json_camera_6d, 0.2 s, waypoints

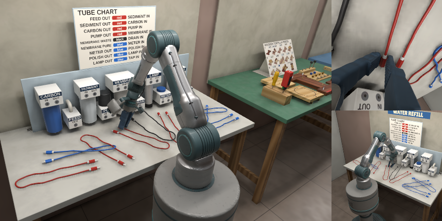R -244 89 1407, -35 89 29, -40 14 -91, 17. Base. Camera 796, 6 -87 -49
{"arm": {"position": [-0.244, 0.089, 1.407], "rotation": [0.847, 0.435, -0.306, -0.398, 0.137, -0.907], "gripper": 0.017}, "base": [0.000, 0.000, 0.000]}

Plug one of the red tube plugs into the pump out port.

{"arm": {"position": [-0.245, 0.095, 1.411], "rotation": [0.846, 0.437, -0.305, -0.398, 0.138, -0.907], "gripper": 0.017}, "base": [0.000, 0.000, 0.000]}
